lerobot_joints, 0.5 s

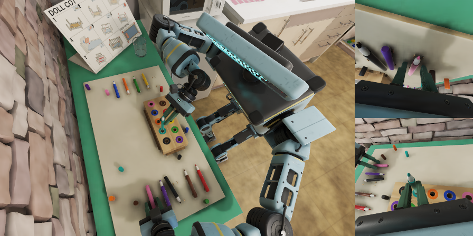R joints 145 23 -90 126 57 -84 89, 513 -3 139, 73 22 -65, 30 -95 0, 13. L joints 118 43 -72 62 117 -83 108, 659 257 27, 2 -65 -76, 100 2 1, 33. Torso joints 234. Base. Camera 640 279 719, -27 -41 -87, -91 39 10
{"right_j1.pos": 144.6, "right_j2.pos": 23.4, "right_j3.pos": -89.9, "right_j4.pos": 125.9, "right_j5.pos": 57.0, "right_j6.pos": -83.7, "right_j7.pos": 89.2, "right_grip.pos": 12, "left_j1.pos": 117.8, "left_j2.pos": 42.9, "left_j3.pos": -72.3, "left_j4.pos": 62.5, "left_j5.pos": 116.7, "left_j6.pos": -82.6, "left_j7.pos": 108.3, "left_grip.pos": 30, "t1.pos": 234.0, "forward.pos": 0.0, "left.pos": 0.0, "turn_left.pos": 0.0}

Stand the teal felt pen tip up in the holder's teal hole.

{"right_j1.pos": 143.1, "right_j2.pos": 23.0, "right_j3.pos": -91.1, "right_j4.pos": 126.2, "right_j5.pos": 54.8, "right_j6.pos": -83.6, "right_j7.pos": 90.1, "right_grip.pos": 0, "left_j1.pos": 117.8, "left_j2.pos": 42.9, "left_j3.pos": -72.3, "left_j4.pos": 62.5, "left_j5.pos": 116.7, "left_j6.pos": -82.6, "left_j7.pos": 108.3, "left_grip.pos": 30, "t1.pos": 234.0, "forward.pos": -0.1, "left.pos": 0.1, "turn_left.pos": 0.0}
